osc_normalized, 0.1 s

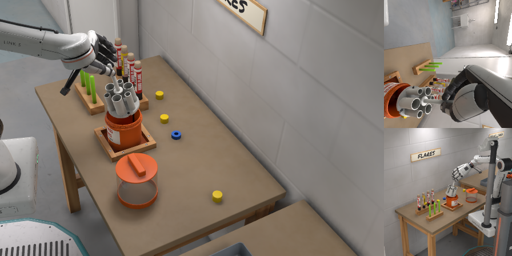R 450 166 325, 63 33 -70, -47 88 -1, 4, tips 22 56 176, 30 80 177, 5 82 178, -18 76 173, -39 79 155. Camera 409 -1142 1192, 18 74 -65, 98 -20 5

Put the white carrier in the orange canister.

[0.001, -0.022, -0.011, -0.010, 0.006, 0.012, 1.00, 0.000, 0.000, 0.000, 0.000, 0.000, 0.000, 0.000, 0.000, 0.000, 0.000, 0.000, 0.000, 0.000, 0.000, 0.000]
